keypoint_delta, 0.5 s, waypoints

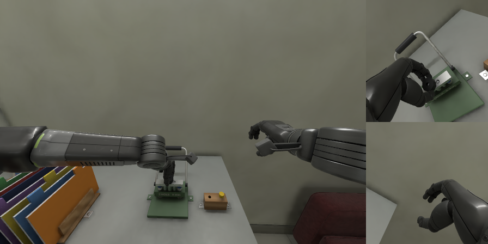R 243 213 349, 4 83 56, 4 -56 83, 42, tips 15 18 124, 24 76 125, 6 75 125, -10 40 66, -21 39 60. L -58 378 366, -2 100 -1, -10 -1 -100, 24, tips 14 -28 124, 24 -69 126, 6 -67 125, -10 -42 56, -22 -41 51. Base. Camera 486, 0 36 93, 100 0 0

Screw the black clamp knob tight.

R500500500500502496500497503t500500500i500500500m500500500r500500500l500500500 L501500500481500526520500470t505476492i498516495m500512495r500498499l501500500 B500500500
